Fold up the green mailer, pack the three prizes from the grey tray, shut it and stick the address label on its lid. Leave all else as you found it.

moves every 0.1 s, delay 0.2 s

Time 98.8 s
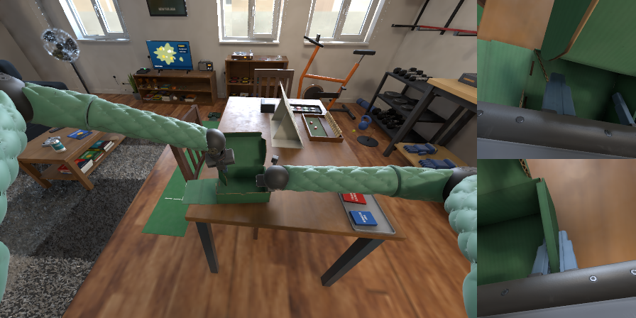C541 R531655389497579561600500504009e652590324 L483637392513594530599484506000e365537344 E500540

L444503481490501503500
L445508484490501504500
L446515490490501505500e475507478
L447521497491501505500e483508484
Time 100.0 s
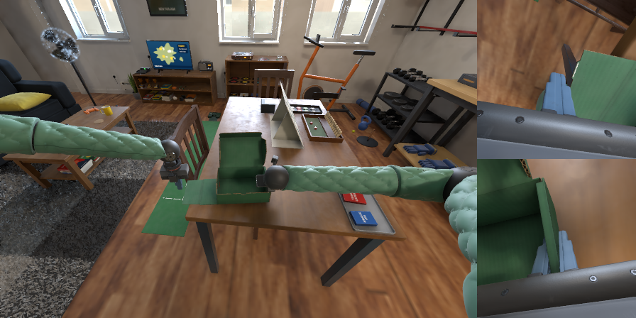C541 R531655389497579561600500505009e653590324 L432660384500600500600500506000e339544322 E500540

hold
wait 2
L502498500
hold
hold
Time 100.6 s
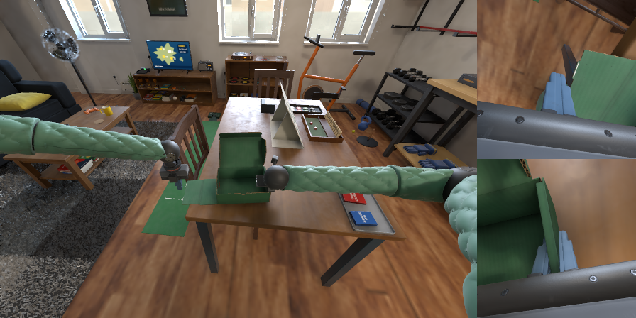C541 R531655389497579561600500505009e653590325 L431660384500600500600500506000e339544322 E500540

hold
L503502499
L506504500500501500500
L509503500
L511500500
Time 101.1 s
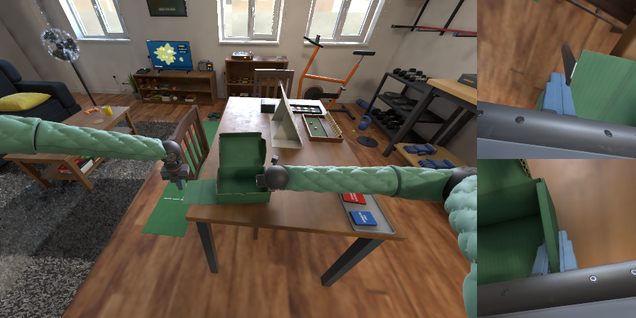C541 R531655389497579561600500505009e653590325 L433660384500600500600500506000e340544323 E500540

L508497500
L506495499500500499500
L506492499500500496500
L506489499501501493500
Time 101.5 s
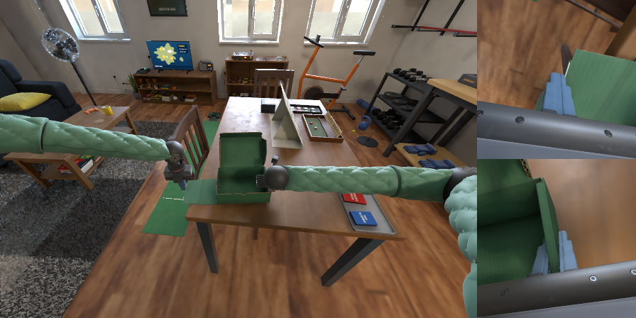C541 R531655389498579561600499504009e653590324 L435661385500600500600500506000e342545325 E500540

L508485499501501488500
L511482498501500484500e486507484
L516480499501500481500e486507484
L521480499501501481500
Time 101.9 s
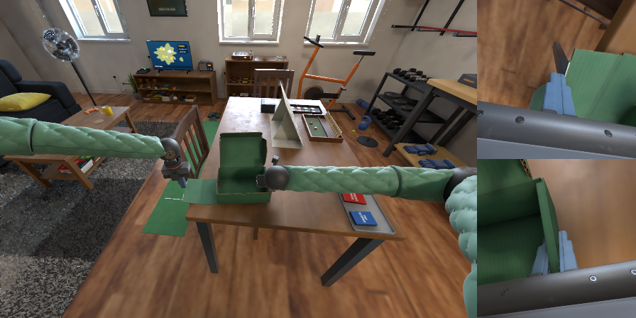C541 R532655389498579561600500504009e653590324 L436657385508600501600492506000e338545321 E500540

L526480499501501481500
L528482499501501482525
L522480501504499484500
L516481500508497487539
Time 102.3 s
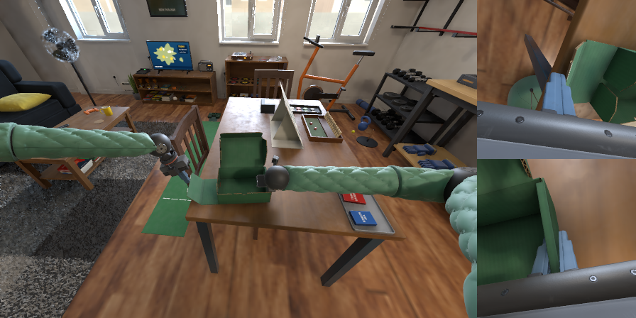C541 R532655390498579561600500504009e653590325 L444648385536593502593464505000e331548314 E500540

L511487499509496490500
L510493499508495492530
L509496500507495494500
L511497500508495494527
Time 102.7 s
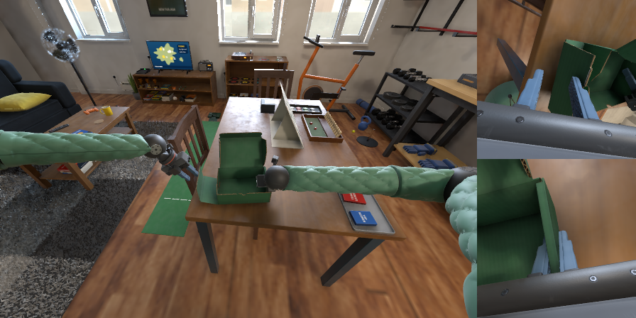C541 R531655390497579561600500505009e653590325 L450642386551585513585448505049e327551308 E500540

L515499501510494493500e499506500
L520502500512492492515
L524503500512491492500
L526504499511491493500
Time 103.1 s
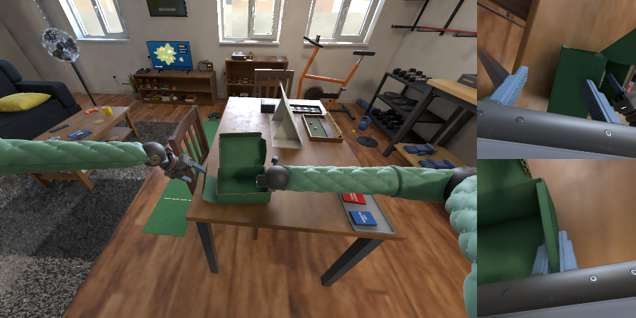C541 R531656390497579561600500506009e653590325 L455641386557577529579439505089e325554306 E500540

L526504499511491494500e507539506
L526505499511491495500e509538508
L523504500510492497500e511533510
L514502500506495498476e509520508
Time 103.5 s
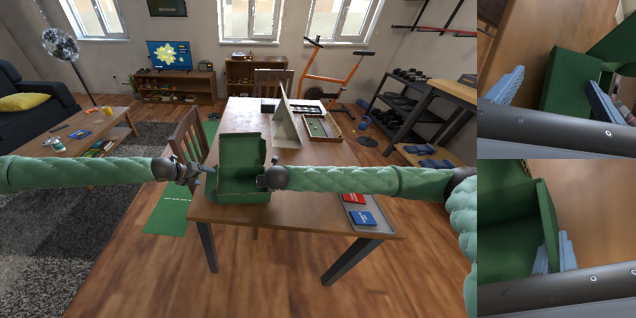C541 R531655390497579561600500506009e653590325 L466643387559565549572431504090e326565306 E500540

Le505507505
hold
hold
hold
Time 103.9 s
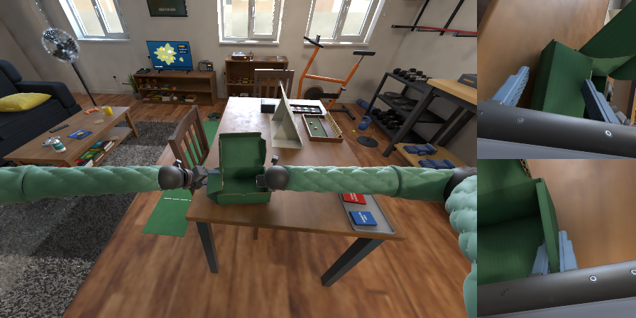C541 R531655390497579561600500506009e653590325 L470644387557559556570429504067e328574308 E500540

hold
hold
hold
hold
L510493498
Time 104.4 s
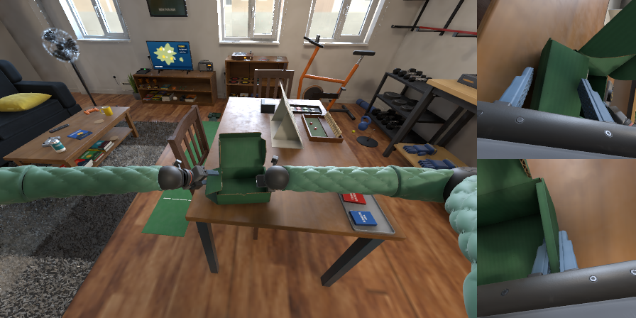C541 R531655390497579561600500505009e653590325 L470644387557559556570429504066e328574308 E500540

L518487498500499500496
L521490499
L518498500500500500493
L513504500499500505500
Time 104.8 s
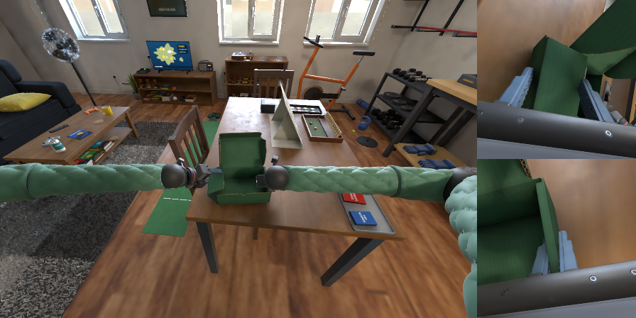C541 R531655390497579561600500505009e653590325 L475641387557559557570429504066e330575310 E500540

L507507499499500512495
L503509499499500517500e521482529
L501511499499500519493
L500510499499500518500
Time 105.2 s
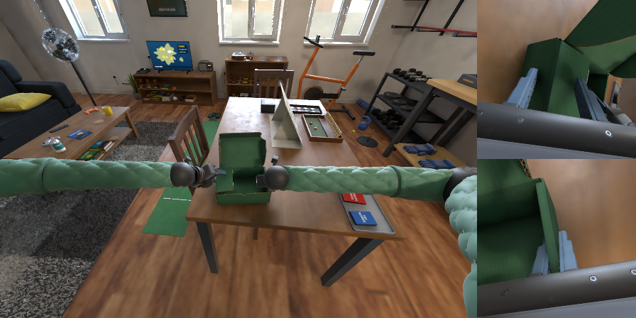C541 R531655390497579561600500505009e653590325 L479643387550566556577437505054e335574317 E500540

L499512499498500518490
L500513499498500518500
R500504501503500501511 L501514499499500519490e531489530
L499513499499500519490e532487529
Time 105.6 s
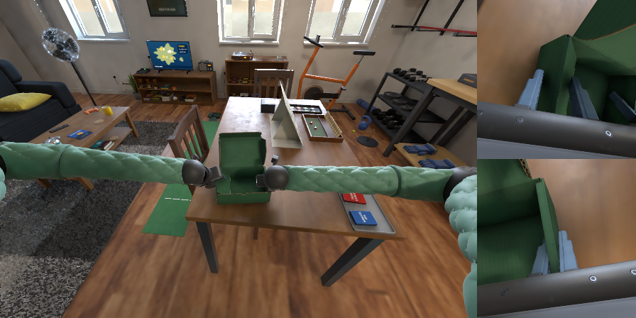C541 R531655389497579561600500505009e652590325 L478647387534576555590456506038e343568327 E500540

L500513499498500519490
R500500500 L497512500498500518493
R500497500 L497512500499500515490
R500497500 L496510500499500510490
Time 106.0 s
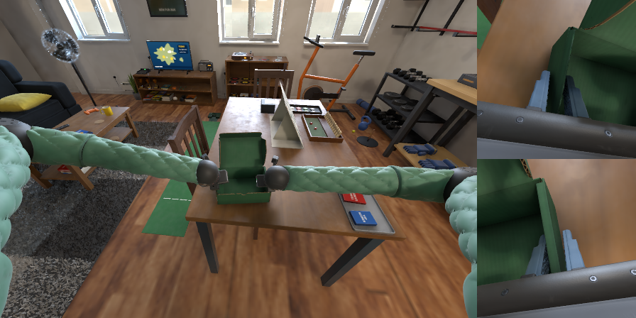C541 R531655390496579561600501505020e653590325 L477652387508584554599487506021e355562339 E500540

L495505499499500505488
L495501498
L497501498500499501496
L498501499502499500500
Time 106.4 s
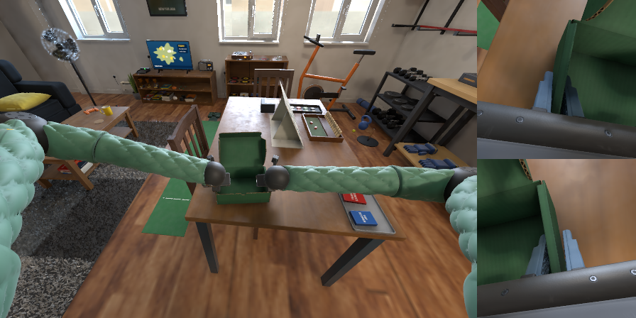C541 R531654389497578562600501505020e652590324 L476655386498585553600499506012e362560343 E500540

L499501499504500500500
L499504499506500501500e505506503
L499506499507500502500
L500509499507500502500
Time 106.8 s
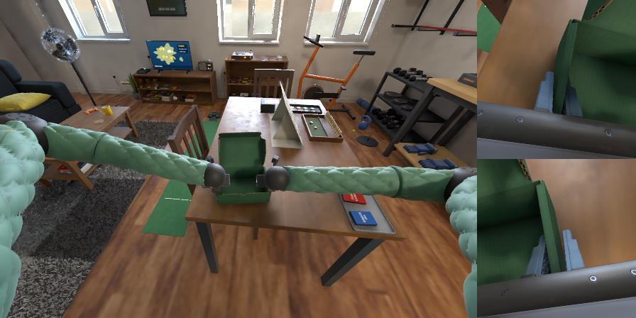C541 R531654389497578562600501505020e653590324 L476655386497583556600500506010e362561343 E500540

L500511499507500502500
L500512498506500503500
L500513498505500503500
hold
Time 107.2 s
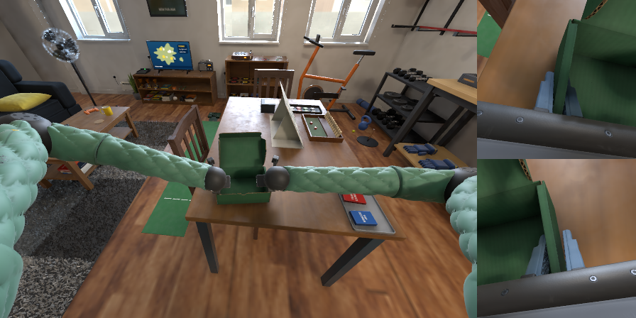C541 R531654390496578563600501505020e653590324 L476656387495580559600502506010e363561344 E500540

hold
hold
hold
hold
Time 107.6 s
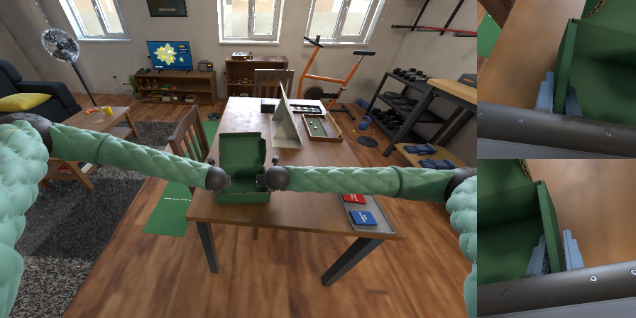C541 R531654390496578563600501505020e653590324 L476656387495581559600502505010e363562345 E500540

hold
R501481485 L500512498505499502518
R502462471 L500512498505499503500
R502453467500500500500 L498511498506499506500
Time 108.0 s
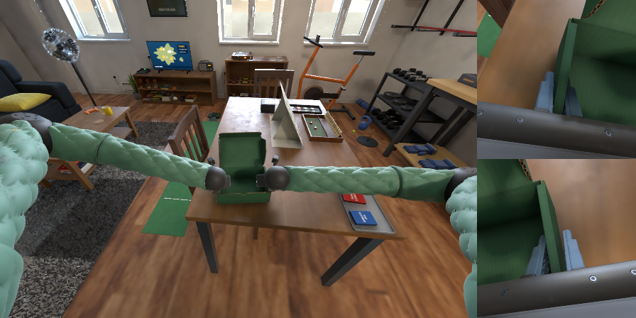C541 R531654389496578562600501505020e653590324 L476656387495581559600502505010e363561345 E500540

R502458471497500499500 L496510499506499509500
R502468482490500499500 L496510499506499507500
R502480492484500499500 L498509499
R502487499481500499500 L501502499507499496500e500509499
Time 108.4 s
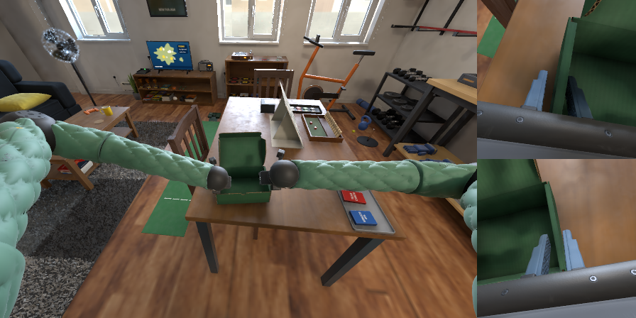C541 R532638378497579562600500505020e657584323 L475656387491581558600508505028e365561346 E500540

R503488500479500499500 L503492497507499491500
R507487500479500499500 L503477485507499492500e488499492
R511489498481501499505 L502462472e493489495
R517491497488508500500 L500455467
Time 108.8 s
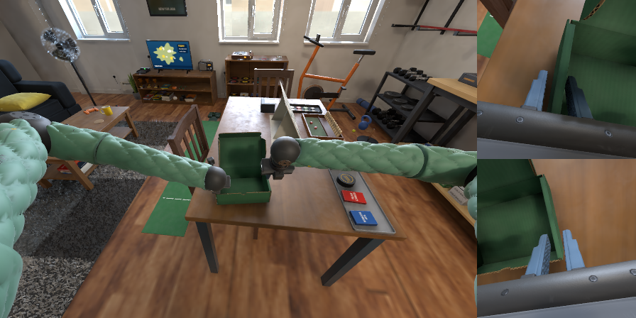C541 R533631375498594535600500505020e656576324 L475654385496580560600501506028e363561343 E500540

R523495498494515501509 L497460469501502501497
R528498499497518502500 L495473480500509501500e486481489
R531502499498519502505 L494487491499515502500
R534503498498520502500 L492494497497518502500
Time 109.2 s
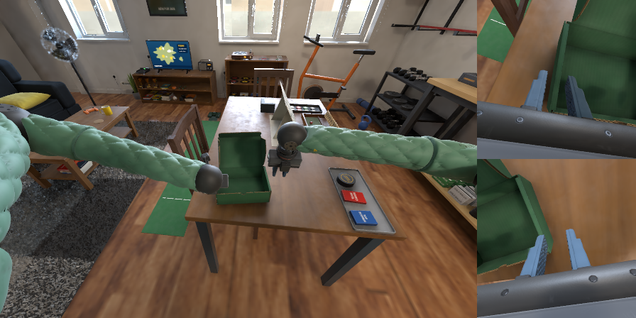C541 R541628375500598520600502491029e659573322 L475637372498578562600500503025e358554341 E500540

R535504498498520502505 L490497497497520502495
R534502497498519501500 L489496498497519501500e477485478
R534502497498520501505 L488496498497519502500
R535502497499520502500 L489495498498519502500
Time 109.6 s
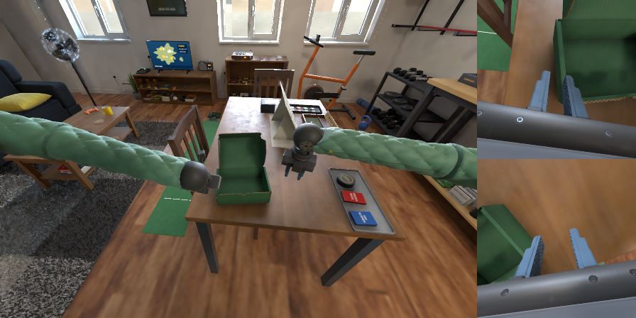C541 R556630375502599517593504462039e667573312 L472635371512580559597503476020e349548333 E500540

R535503497499519502504e514497478 L489496497498519502496
R535503497498519502500e513495479 L488497498497519502500
R534502497498520502505 L488496498497519502497
R534502497498520501500 L489496497497519502500
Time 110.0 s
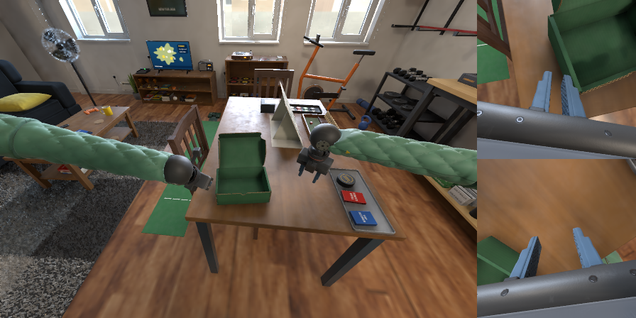C541 R569631374504599514580505440048e675572301 L468634370523582552588505453016e340541323 E500540

R534502497498519501505 L488496497497519502500e487497483
R534502498499519502500 L488496497497518502500e485503483
R534502497499520502505 L487497497498518502496e488506485
R535502497498520502500 L488496497498519502500e491500488
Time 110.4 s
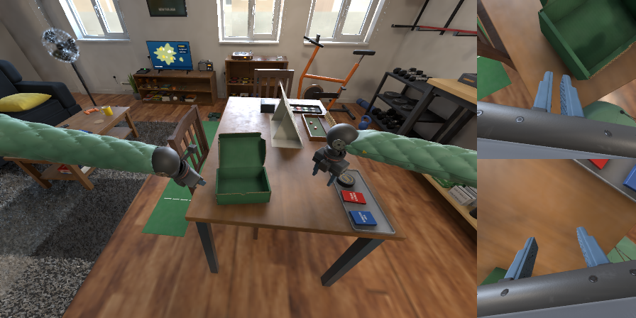C541 R584633373505599509559505419058e681570290 L463632370534585540571505430013e333536315 E500540

R534502497498519502504 L488497496497519502500e492499490
R534502498499519501500 L487496497497519502500e496499493
R534502497498520501505 L487496496498520502500
R533502497498519502500 L487497496498519502500
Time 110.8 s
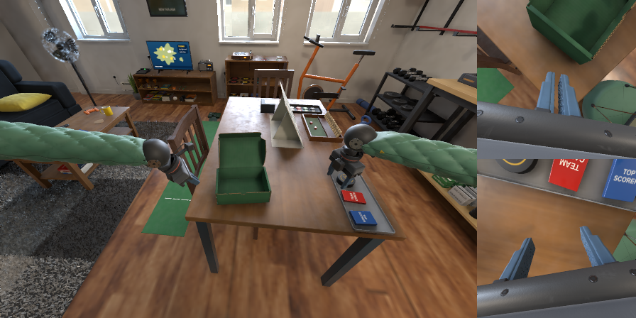C541 R601634373504600505529504405067e686568280 L457631369541588525546503411007e328537308 E500540

R534502497499520502505 L487497496498519502493
R531503497499519502500 L487496496497519503500
R529505497498518501500 L487496496497518502500
R525515498498515501500 L491497498499512501500
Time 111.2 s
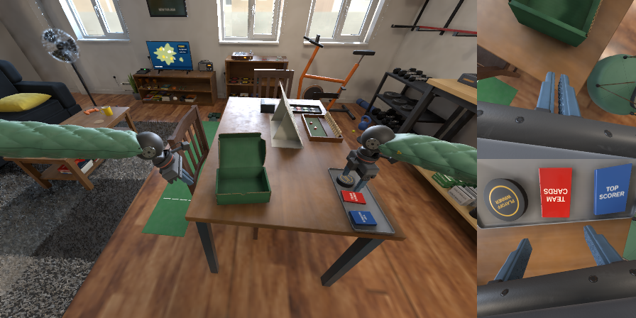C541 R614636372502600502504502400077e689566270 L453630368543589512523502403007e325536304 E500540

R518524498499510501500
R509518499
R502506499
hold
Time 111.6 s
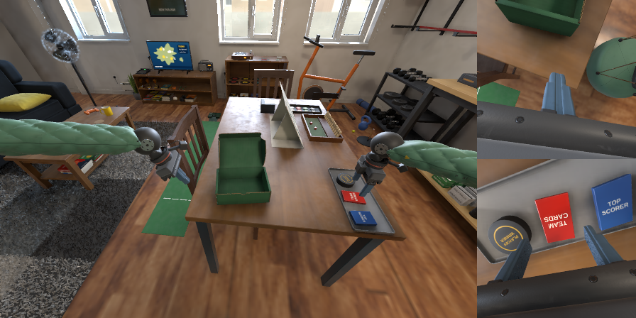C541 R626644371500600499481499402077e691566265 L449629367543590502506500400000e324537303 E500540

hold
hold
hold
L499499499
L498500498
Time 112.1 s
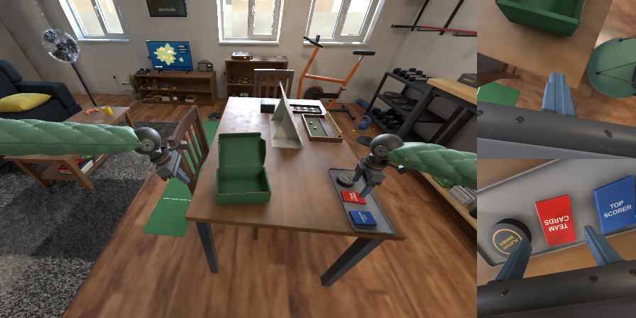C541 R626644371500600500482500402077e691566265 L449629367542590502506500400000e324537303 E500540

hold
hold
hold
R500515498501500500503
R501531497
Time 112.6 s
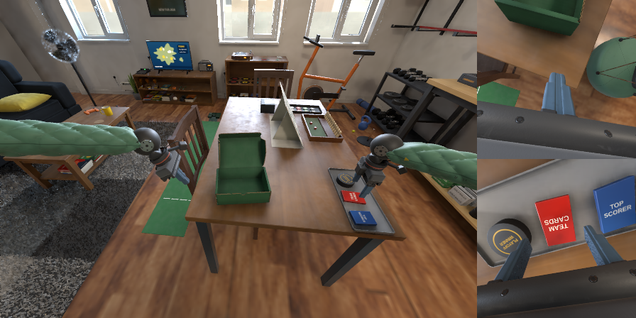C541 R626644371500600500482500402077e691566265 L449630367542591502506500400000e324537303 E500540

R500533497
R499526498
R499514499
R500503499
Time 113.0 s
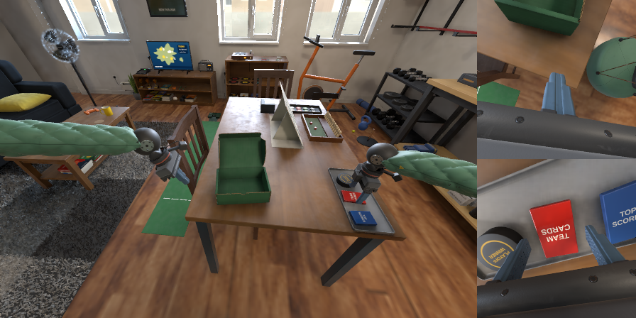C541 R626655371500600500482500402080e690569266 L449630367542591502506500400000e324537303 E500540

hold
R499498499500500500495
hold
hold
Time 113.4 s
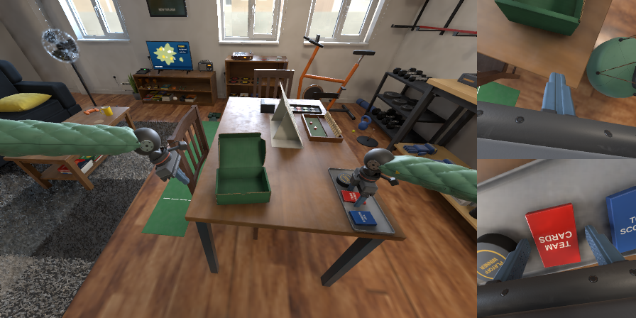C541 R626659370500600500482500402080e690570266 L449630367542591502506500400000e324537303 E500540

R500498499500500500495
hold
R499498499500501500495
hold
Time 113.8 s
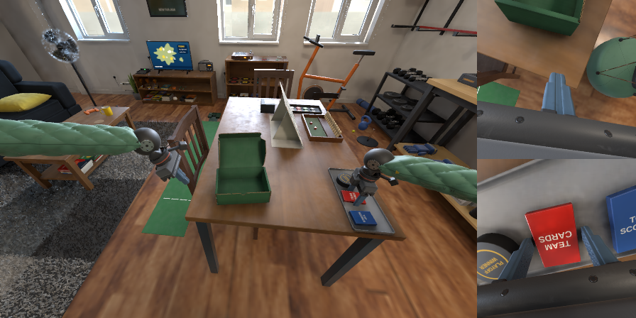C541 R626659370500600500482500402070e690570266 L449630367542591502506500400000e324537303 E500540

R499498499500500499495
hold
R499498499500500500495
hold
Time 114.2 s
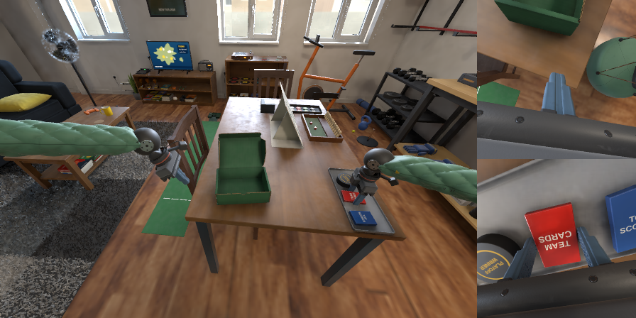C541 R626659370500600500481500402060e690570266 L449630367542591502506500400000e324537303 E500540

R500498500500500500495
hold
hold
R499495499
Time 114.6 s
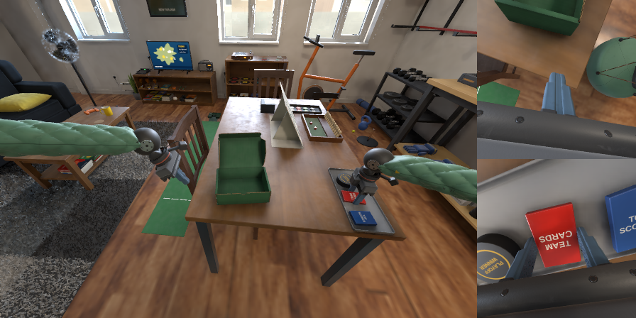C541 R626659370500600500481500402057e690570266 L449630367542591502506500400000e324537303 E500540

R499477499e500493503
R499461499 Le505497506
R499469499
R499487498
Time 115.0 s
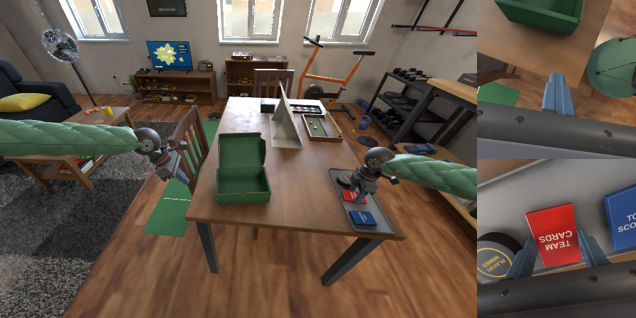C541 R626655370500600500481500402057e690568266 L449630367542591502506500400000e324537302 E500540

hold
L499499500
hold
hold
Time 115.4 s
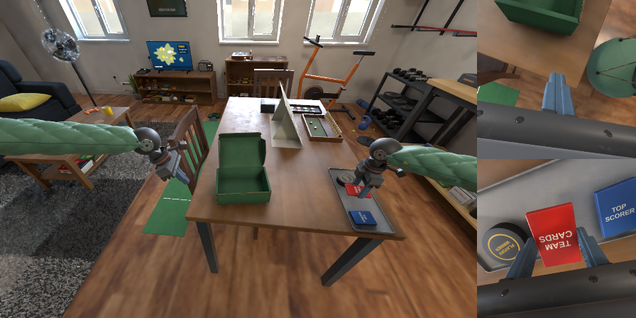C541 R626648370500600500481500402057e691566265 L449629367543590503506500400000e325536303 E500540

R487483500501499500500
R473470501
R458474502500498500500
R449487503499497500500
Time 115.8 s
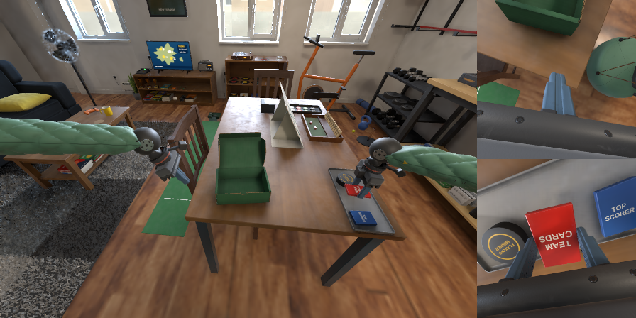C541 R626648370500600500481500402057e690566265 L449629367542591502506500400000e324536303 E500540

R444494504500497500500
R444495504500497500500e483511543
R445495502500497500500e481511543
R444494502500497500500e479512544
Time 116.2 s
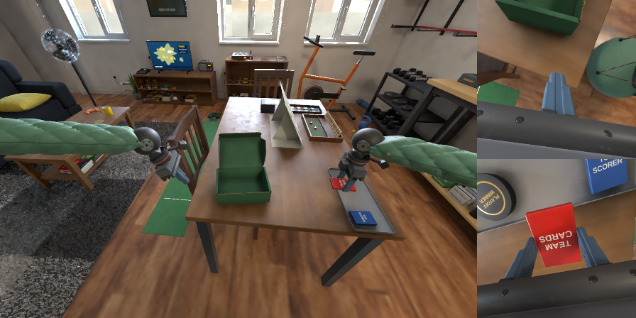C541 R604639372500600500485500401057e687569277 L449629367542590502506500400000e325536303 E500540

R444495502500497500500e476511546
R445495503500497500500
R445495503500497501500
R446494503500497501500
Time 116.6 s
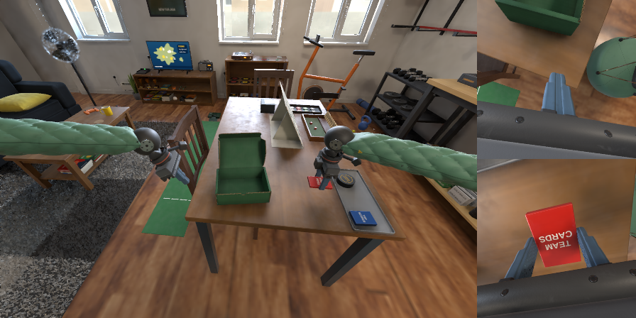C541 R581638373501600500490500401057e679573295 L449630367542591502506500400000e325536303 E500540

R444495503500497500500
R446495503501497500500
R445495503501497500500e460509544
R446495503500497500500e460506542
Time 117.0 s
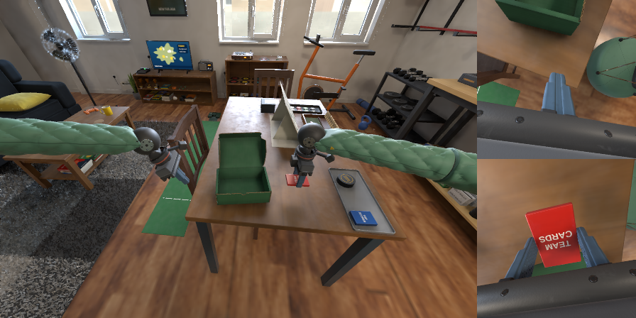C541 R560636375500600500493500400057e667577312 L449629367543590502506500400000e325536302 E500540

R445495502500497501500e458506540
R446495502500497501500
R446494503501497500500
R446495503501497500500
